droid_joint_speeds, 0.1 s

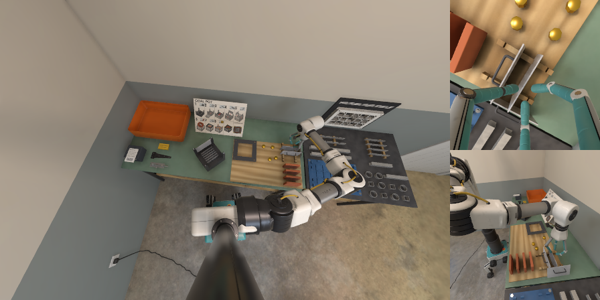R joints 50 75 -63 92 79 -78 25, 489 -576 920, 0 0 -100, 99 -17 0, 26, tips 0 -19 200, 17 10 200, -17 10 200. Torso joints 474. Base. Camera 34 -16 1975, 39 -2 -92, -7 -100 -1

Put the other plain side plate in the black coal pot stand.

[-0.05, -0.08, -0.16, -0.11, -0.05, 0.22, 0.01, 0.85, 0.000, 0.000, 0.000, 0.000, 0.000, 0.000, 0.000, 0.000, 0.000, 0.000, 0.000, 0.000, 0.00]
